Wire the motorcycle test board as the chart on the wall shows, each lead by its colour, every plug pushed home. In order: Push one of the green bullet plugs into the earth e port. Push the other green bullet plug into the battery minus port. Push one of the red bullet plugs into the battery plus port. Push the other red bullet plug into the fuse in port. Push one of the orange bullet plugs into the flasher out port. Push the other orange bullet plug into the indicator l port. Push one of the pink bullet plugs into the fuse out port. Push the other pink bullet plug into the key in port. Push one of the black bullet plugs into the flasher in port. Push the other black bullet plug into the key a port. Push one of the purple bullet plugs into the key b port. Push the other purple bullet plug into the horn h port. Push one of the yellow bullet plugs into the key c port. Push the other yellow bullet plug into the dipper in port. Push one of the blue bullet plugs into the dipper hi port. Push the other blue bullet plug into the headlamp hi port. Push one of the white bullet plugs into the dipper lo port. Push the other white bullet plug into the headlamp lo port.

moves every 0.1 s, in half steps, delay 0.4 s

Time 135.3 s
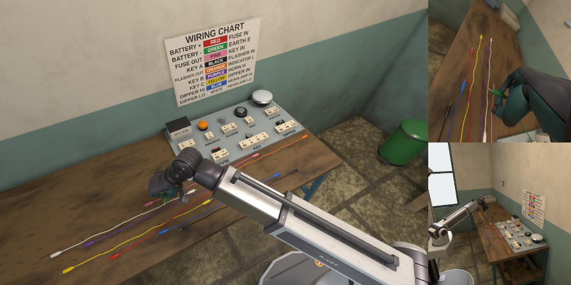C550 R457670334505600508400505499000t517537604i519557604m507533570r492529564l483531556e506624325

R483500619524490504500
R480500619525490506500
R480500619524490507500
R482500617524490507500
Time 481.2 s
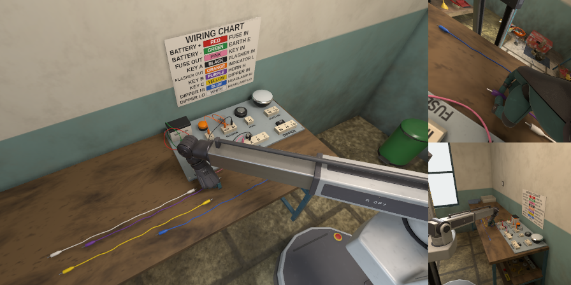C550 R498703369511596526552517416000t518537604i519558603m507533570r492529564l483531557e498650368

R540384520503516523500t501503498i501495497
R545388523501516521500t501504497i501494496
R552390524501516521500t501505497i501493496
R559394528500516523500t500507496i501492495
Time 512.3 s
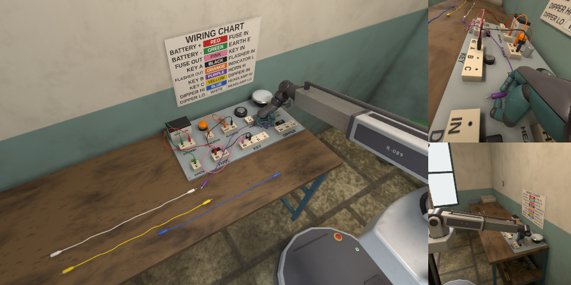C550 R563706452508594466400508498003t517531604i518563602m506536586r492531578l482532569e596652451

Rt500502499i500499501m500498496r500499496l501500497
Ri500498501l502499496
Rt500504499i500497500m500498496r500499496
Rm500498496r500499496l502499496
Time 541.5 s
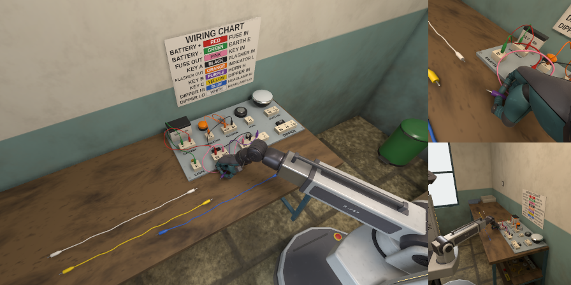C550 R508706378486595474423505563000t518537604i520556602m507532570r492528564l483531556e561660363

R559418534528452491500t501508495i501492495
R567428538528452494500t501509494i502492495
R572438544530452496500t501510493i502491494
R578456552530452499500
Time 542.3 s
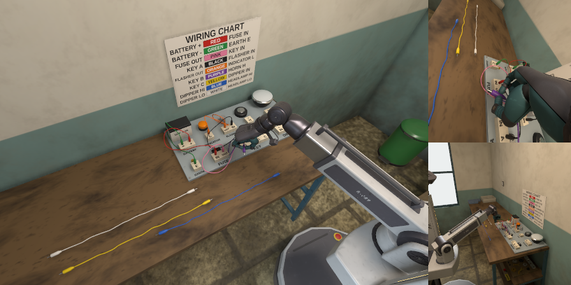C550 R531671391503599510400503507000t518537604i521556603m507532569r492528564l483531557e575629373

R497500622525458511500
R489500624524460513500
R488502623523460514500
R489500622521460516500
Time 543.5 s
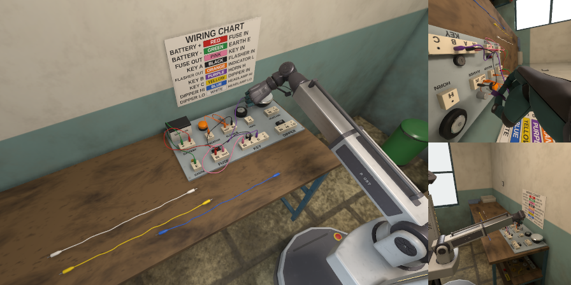C550 R538668457451577541436500423000t518537604i519556603m507532569r492528564l483531557e590635442

R503526500t500506497
R501514501t500505497i501495497
R500510500
Rm500500501
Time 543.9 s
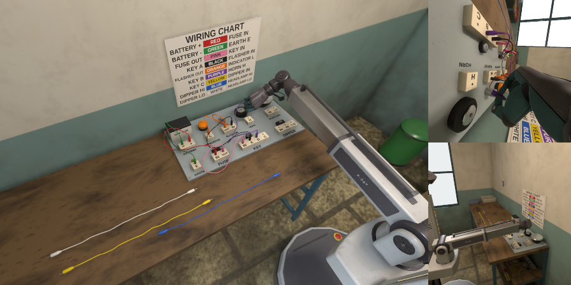C550 R537685466433566534455500411000t518537605i519556603m507532569r492528564l483531556e590652453

hold
hold
hold
hold
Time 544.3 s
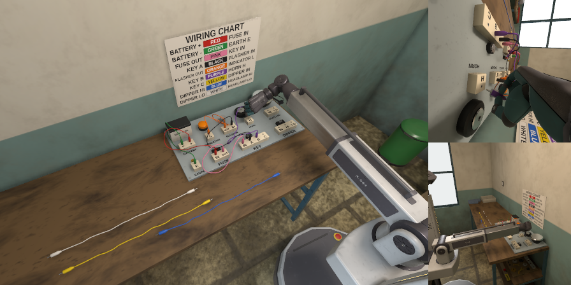C550 R537690466433566534455500411000t518537605i519556603m507532569r492528564l483531556e590656453

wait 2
R500506500497500500500
R497514500496500501500
R497514500496500501500
R500510500
hold
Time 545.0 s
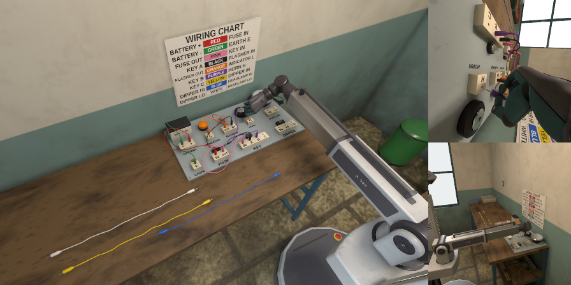C550 R537690466433567534455500411000t518537605i519556603m507532570r492528564l483531556e590656453

R501502501
hold
hold
hold
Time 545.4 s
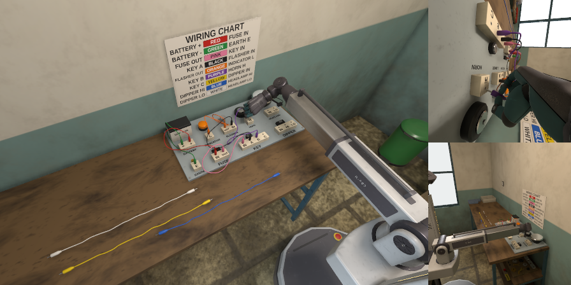C550 R536692466433567532455498411000t518537605i519556603m507532570r492528564l483531556e590659453

R506498500496500507500t501504497i501496497r499501499l500500502
R508494500494500514500t501504498i501496498m500501502r499501500
R507496501494500511500m500501503r499501501l501500503
R504500501t500503498i501497498m500501504r500501502l501500504
R503504500i500497498m500500504l501500504
R501504499501500501500m500500504r500500502l501500504
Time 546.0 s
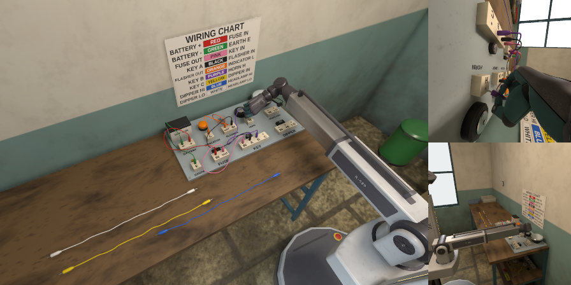C550 R536692466433567532455497411000t518537605i519556603m507532570r492528564l483531556e591659454

R504502499509502511500
R508500497514502523500m500501502r500500501l500501503
R511500497517502528500
R510500499517502525500m500501501
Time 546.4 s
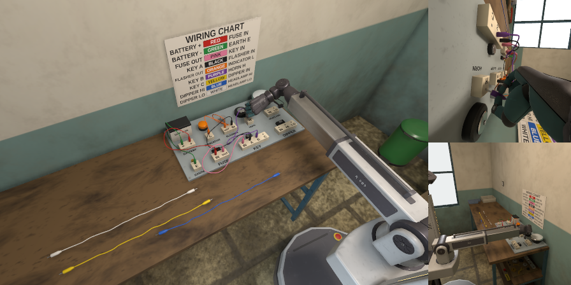C550 R537692466429563530455492411000t518537605i520556603m507533574r492530567l483531560e593661454

R508500497514502520500
R508500497510502513500
R510500496506500506500
R508500497504500501500
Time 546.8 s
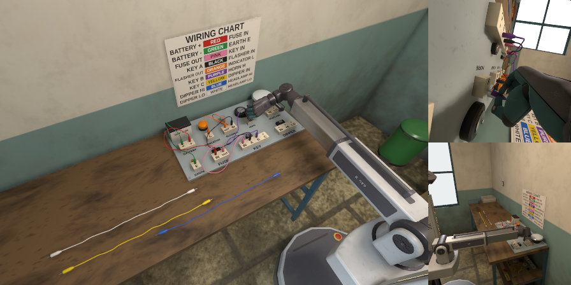C550 R538692465423553535455493411000t518537605i519556603m507533577r492529570l483531562e598666450

hold
hold
hold
R501500499501500499500t500505497i501495497
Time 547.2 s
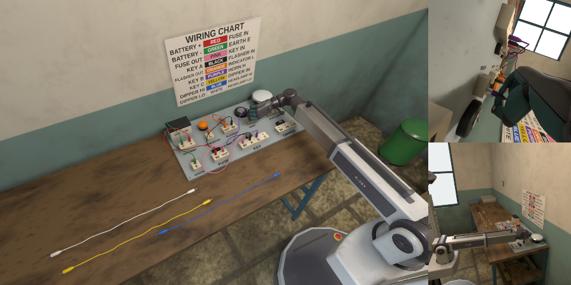C550 R540692464417539540455496411000t518537605i519556603m507534577r492530570l483531563e602670447

R501500499504500499500t500506497i501494497m500499497r500500496l501500498
Rm500499496r500499496l501500497
Rm500499496r500499496l501500496
R503500500m500499496r499500496
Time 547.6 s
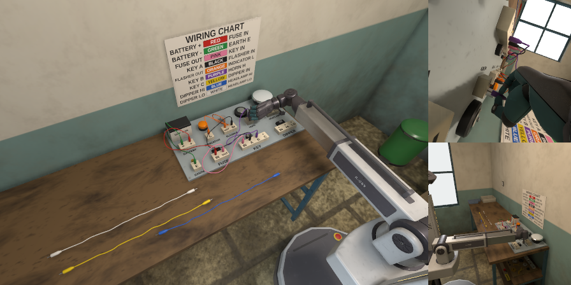C550 R540692464417538541455497411000t518537605i519556603m507534577r492530570l483531563e602670446

hold
R501500501
R500500503m500500498r500500498l501500499
R500502503
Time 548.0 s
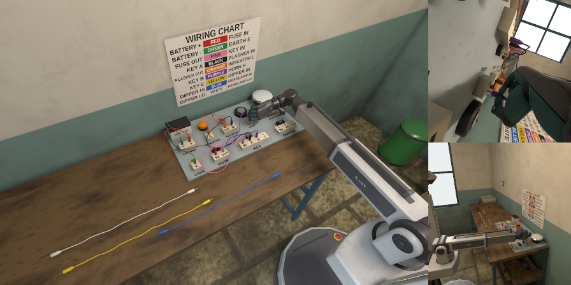C550 R540692464417538542455499411000t518537605i519556603m507533574r492529567l483531559e602670446

R499502501
R500502500
R501502499
hold
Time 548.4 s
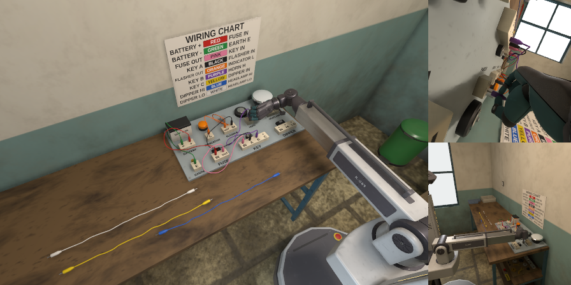C550 R540692464417538542455499411000t518537605i519556603m507532571r492529565l483531558e602670446

R503502500
R501502501
R500502503
Ri501494496
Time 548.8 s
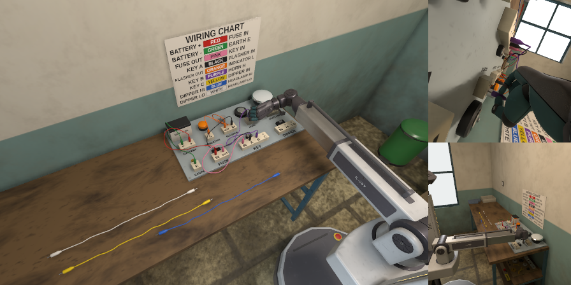C550 R540692464417538542455499411000t518537605i519556603m507532570r492529564l483531557e602670446

R499504501t501507496i501493495
Rt501506497i501494496
Rt502507496i502493496
R501502501t502509495i502492495
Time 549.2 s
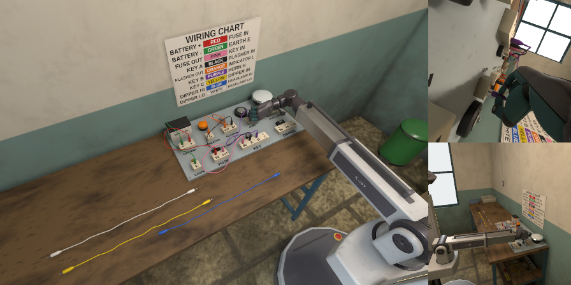C550 R541692464417538542455499411000t517537605i519556603m507532570r492529564l483531557e602670446

Rt501506496i501494496
Rt501507496i500493495
Rt501509495i500492494
Rt502506497i501494497
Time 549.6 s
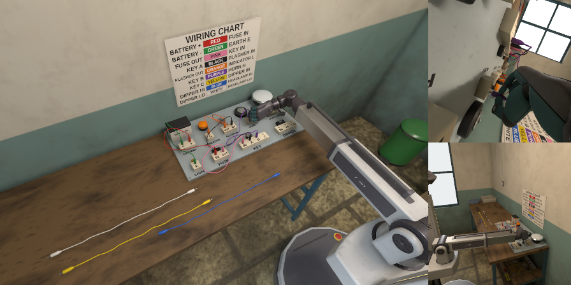C550 R540693464417538542455499411000t517537605i519556603m507532570r492529564l483531557e602670446

Rt502507496i501493496l501500501
Rt502512493i502490493m500500501
Rt502514492i502488492
Rt502515491i503487491
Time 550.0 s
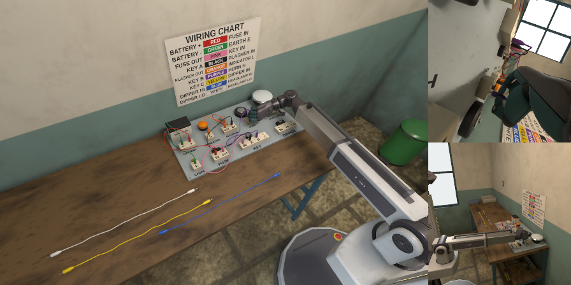C550 R540693464417538542455499411000t518537605i520556603m507532570r492529564l483531557e602671446

Ri503488491m500500499
R500504500t502514491l501500500
R499508501t502517489i503487489
R499510501t503519487i504484487
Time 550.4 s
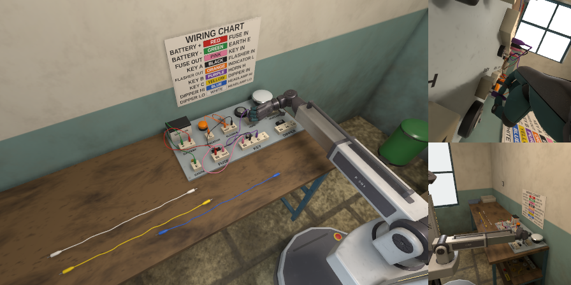C550 R540693464417538542455499411000t518537605i520555603m507532571r492529564l483531557e602671446

R499512501t504522485i505483485
R497514500t504524482i505481482
R497516500t505526480i506479480
R497516503t506527479i506479479
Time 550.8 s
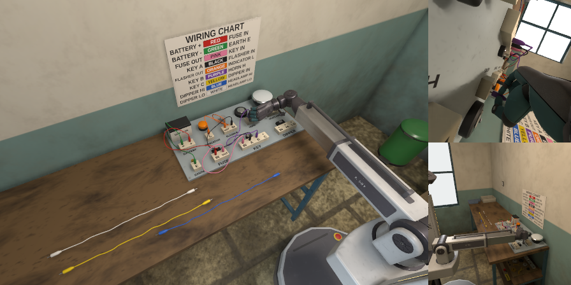C550 R540693464417538542455499411000t518537605i519555603m507532570r492529564l483531557e602671446

R497516503
R497516503
R497518503
Rt505527478i506479480
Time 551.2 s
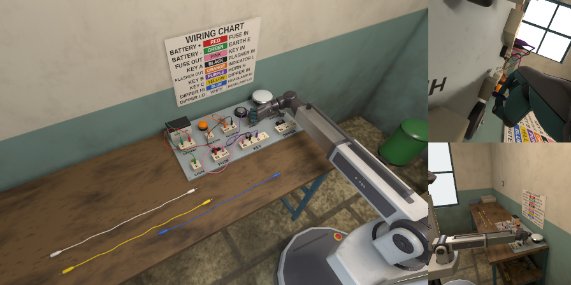C550 R540695464417538542455500411000t517537605i519555603m507532570r492529564l483531557e602672446

hold
hold
hold
hold
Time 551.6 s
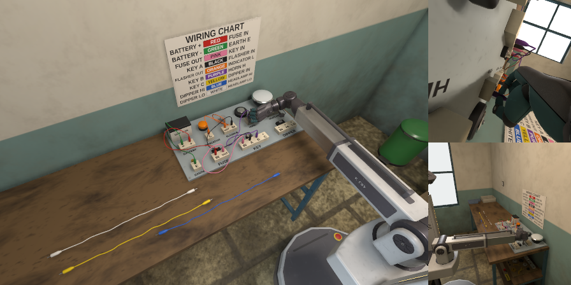C550 R540695464417538542455500411000t516537605i519555603m507532570r492529564l483531557e602673446

R499506501t506524480i505479481
R500500500t505521484i504482485r500500498l500500499
R500498500496500493500t504517488i503486489m500500499
R500496500491500483500t503512492i502490493
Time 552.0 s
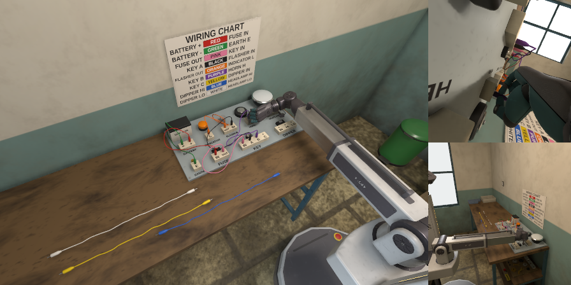C550 R540696464417538542455499411000t515538604i519556603m507532570r492529564l483531557e602673446

R500494500487500476500t503509494i501492495l501500500
R500492500487500476500t503507495i501494496
R500492500493500484500t502506496i501495497r499500500l501500501
R500494500497500494500t501505496i501496497m500500501
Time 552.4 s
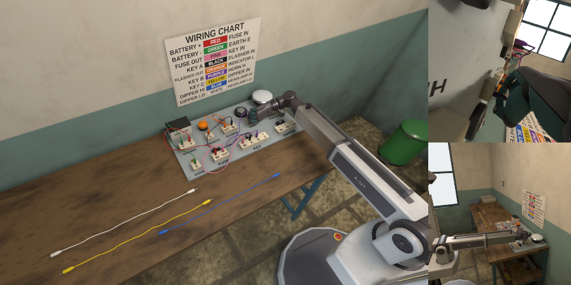C550 R540695464419542541455499411000t515538605i520556603m507532569r493529563l482531556e601672446

Ri501496498l501500502
Rt500504497i501497498m500500503r500501501l501500503
Rt499503498i500498499l501500502
Rt500501499i500499499m500501500r500500499l501500500
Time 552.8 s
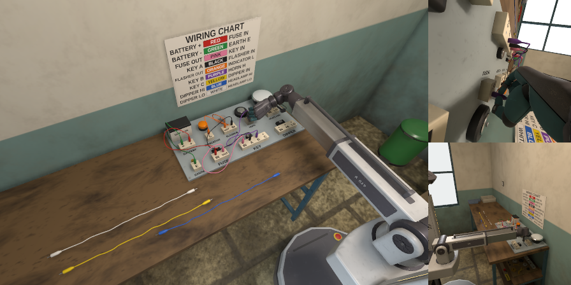C550 R540695464426556538455500411000t517537605i519556603m507532569r492529563l483531556e598665448

Rt500499500i499500500m500500498l500500498
Ri500501500
Rt500499500
Rt500499500i500502501
Rt500497500i500504501
Rt499493500i499509501m500501505r500500503l500500502
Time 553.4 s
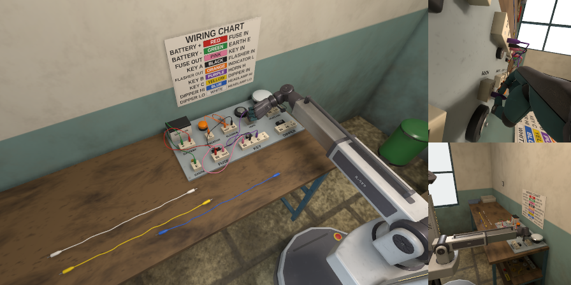C550 R540695464426556537455500411000t518536605i519556603m507532570r492529563l482531556e598665448

Rt500494500i499506501m499502509r500499506l500500509
Rt500498499m499503510r499501509l501499509
R503498500t500501499m499503509l500501507
R513494496499500499500t500502499m500501504r499501505
R524484490497500497500m500501503r500501503l500501502
R534460486497500494500m500501503r500501503l500501502
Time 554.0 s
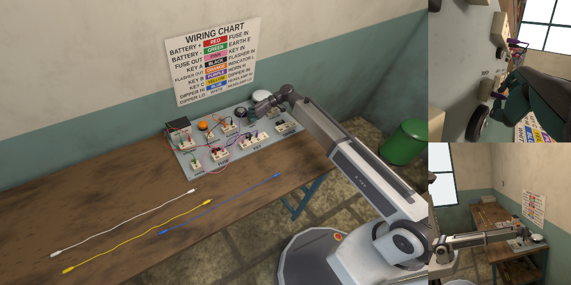C550 R540695464426556537455500411004t518529605i519564605m507533574r492528566l482531558e598665448

R535436484496500490500r500501503l500501502
R527426487494500489500m500501502r500501503l500501505
R516432493494500492500m500500502
R507460499497500494500m500500502
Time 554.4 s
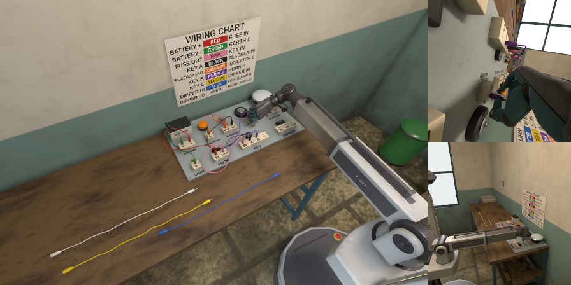C550 R542694463426557537455499411004t518530604i518565605m506535582r492530574l482531565e600663447

R501486501
Rm500500501
hold
hold
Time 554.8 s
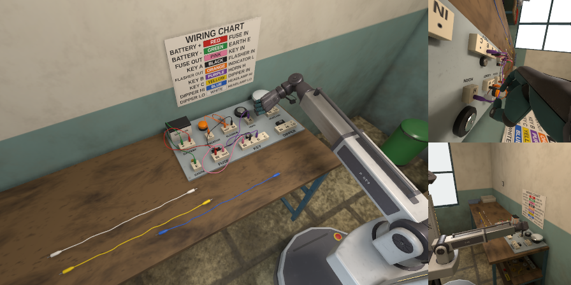C550 R549679459431563535455499411004t518531604i518565605m506536585r492531578l482532570e603649445

R501494501
R501486501e501488501
R501474501e499476501
R500464500e499464501
R500458500e499456501
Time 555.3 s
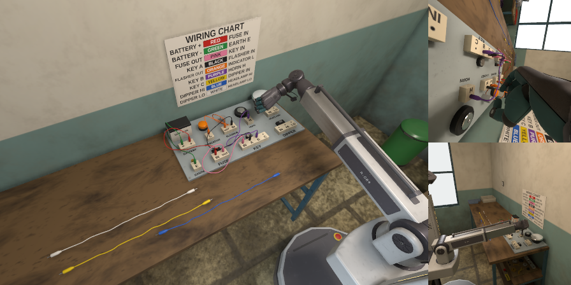C550 R549678459431564535455500411004t518531604i518565605m506536586r492531578l482532570e602647445

R501450501e499450501
R501442501e500444503
R501444501e500446503
R501452501e499454501
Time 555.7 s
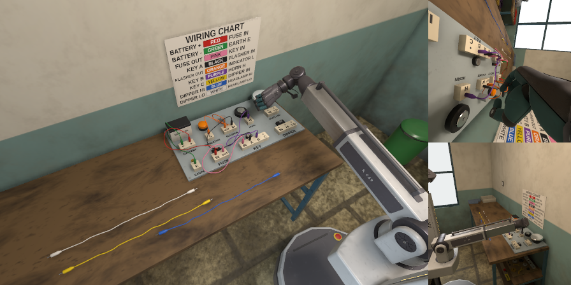C550 R549672459431564535455500411004t518531604i518565605m506536586r492531578l482532570e603641445

R501458501e499458501
R501458501e499458501
R500454500e499454501
R500452500e499452501
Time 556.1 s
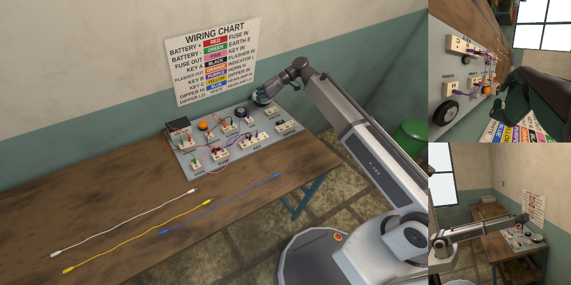C550 R549660459431564535455500411004t518531604i518565605m506536586r492531578l482532570e603630445

R501454501e499454501
R501456501e500456503
R501456501e500456503
R501454501e499454501
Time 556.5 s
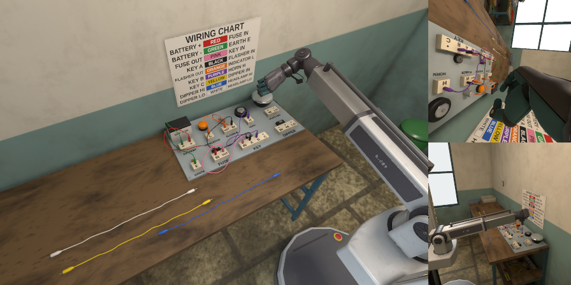C550 R549651459431564535455500411004t518531604i518565605m506536586r492531578l482532570e603620445

R501454501e499454501
R501452501e499454501
R501452501e499454501
R501454501e499454501
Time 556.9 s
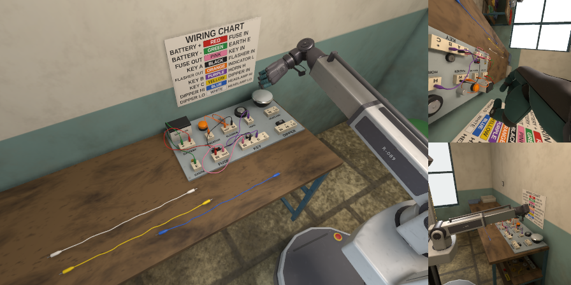C550 R549642459431564535455500411004t518531604i518565605m506536586r492531578l482532570e603610445

R501460501e499460501
R500468503e500468503
R499478501e499478501
hold
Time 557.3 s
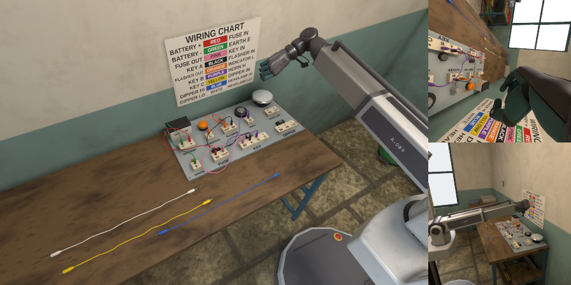C550 R549632459431564535455500411004t518531604i518565605m506536586r492531578l482532570e603600445

R501496501
hold
hold
hold
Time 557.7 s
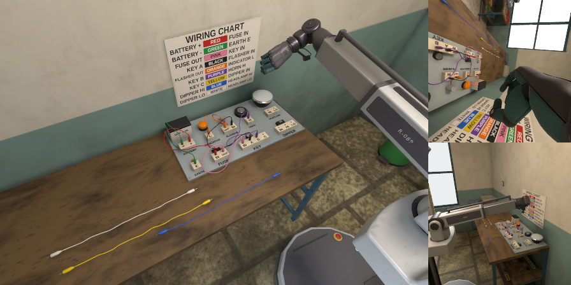C550 R549624459431564535455500411004t518531604i518565605m506536586r492531578l482532570e602593445

B500502500
B499511500
B498525500
B497537500
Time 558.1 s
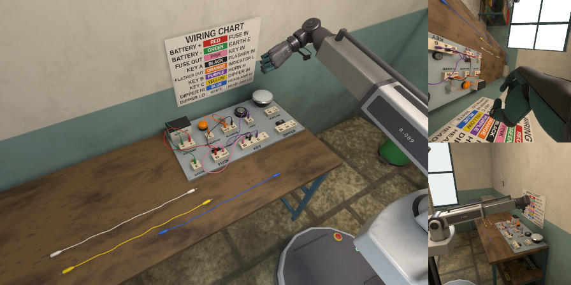C550 R549623459431564535455500411004t518531604i518565605m506536586r492531578l482532570e602593445

B497540500
B497535500
B498522500
hold
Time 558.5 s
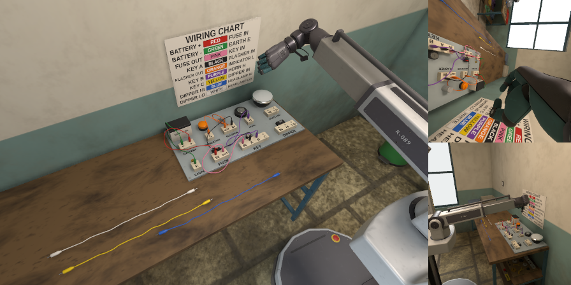C550 R543623457431564535455499411004t518531604i518565605m506536586r492531578l482532570e598593443

hold
hold
hold
hold
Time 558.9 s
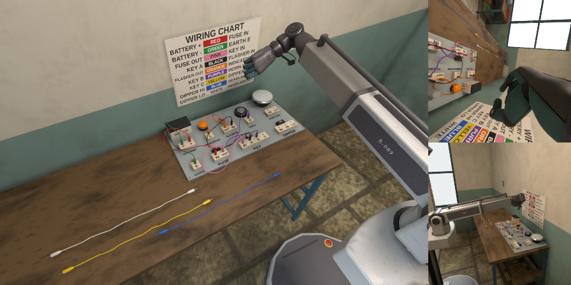C550 R531623450432564535455500411004t518531604i518565605m506536586r492531578l482532570e586593436

R500500500
hold
hold
R489500475500492497500
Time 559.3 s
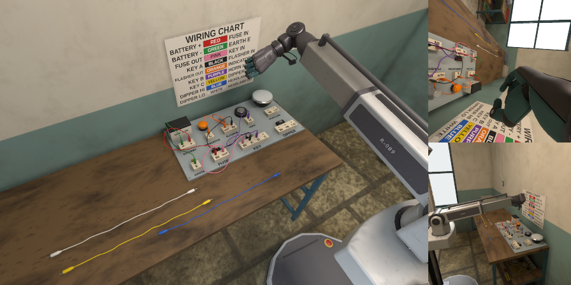C550 R532623450431564535455500411004t518531604i518565605m506536586r492531578l482532570e586593436

R474500443500482494500
R462500417501472490500
R455500401501466487500
R450506394500464486500
R450516391501466484500
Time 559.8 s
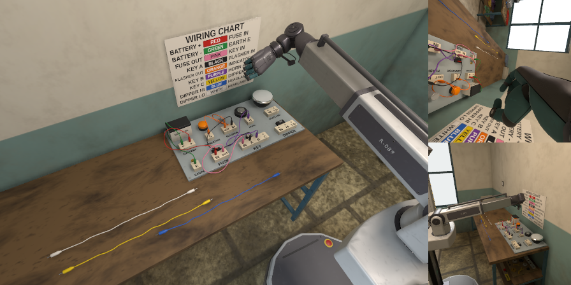C550 R530624446431565532458500409004t518531604i518565605m506536586r492531578l482532570e584592435

R450532394503468480500
R452546398501470476500
R455560404501474473500
R457568410503478472500
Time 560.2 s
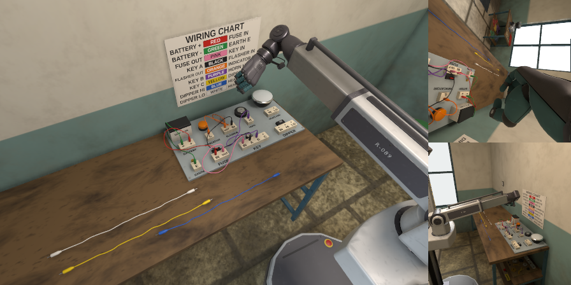C550 R520625424432571516481504402004t518531604i518565605m506536586r492531578l482532570e571590425

R459572411504478470500
R459574411506480469500
R460576412507482467500
R462578414508484469500
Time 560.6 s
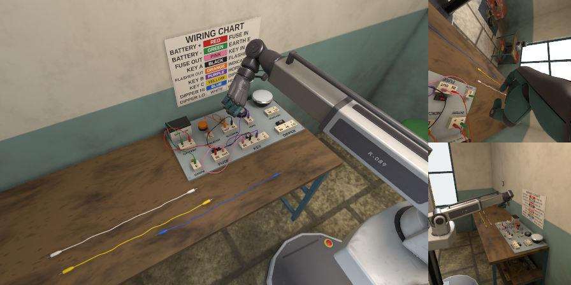C550 R510636402443582505503508400004t518531604i518565605m506536586r492531578l482532570e552594410

R462580417510486467500
R463582418510488467500
R462582417510488467500
R463582418513488467500
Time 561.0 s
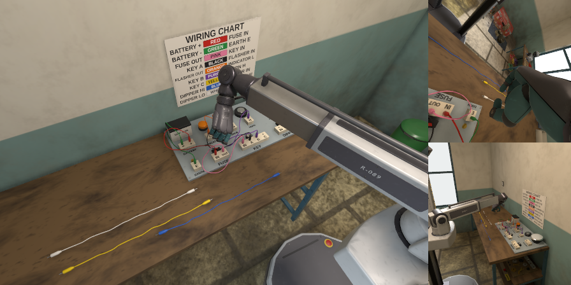C550 R501653383464593503519510402004t518531604i518565605m506536586r492531578l482532570e532603394

R463582421514488469500
R464586422514490469500
R467590428515490467500
R470590436517490469500
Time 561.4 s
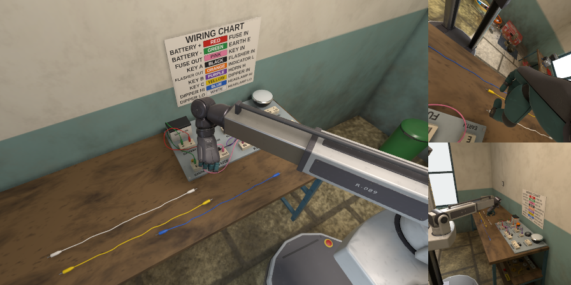C550 R493672365487599508531512406004t518531604i518565605m506536586r492531578l482532570e512616376

R479576453516492473500
R489558472511494480500
R496536487506498489500
R497516494
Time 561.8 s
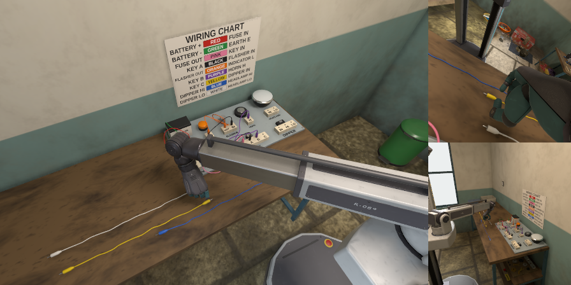C550 R487691349510597520542514410004t518531604i518565605m506536586r492531578l482532570e492633356

R500504500500500500500
hold
hold
R500500503500500500500
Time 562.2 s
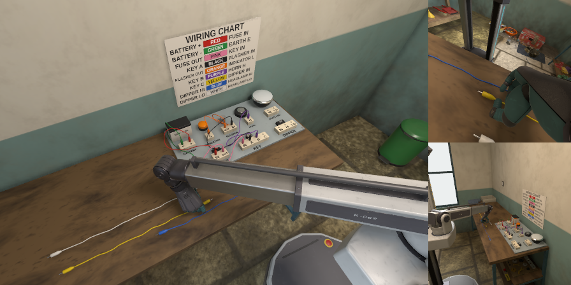C550 R484702343522594528547515413004t518531604i518565605m506536586r492531578l482532570e481647345

hold
R509506508497498497500
R523518517493496496500
R527530518490496496500
R520538514
R510536507496498499500
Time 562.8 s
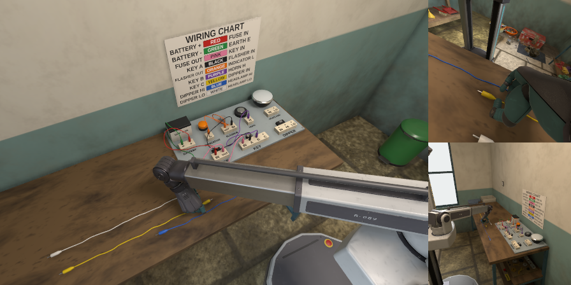C550 R484702343522593528547515413004t518531604i518565605m506536586r492531578l482532570e480648345

R504526504499498499500
R501518504t500502500i500500501
Rt500505500i500498502
hold
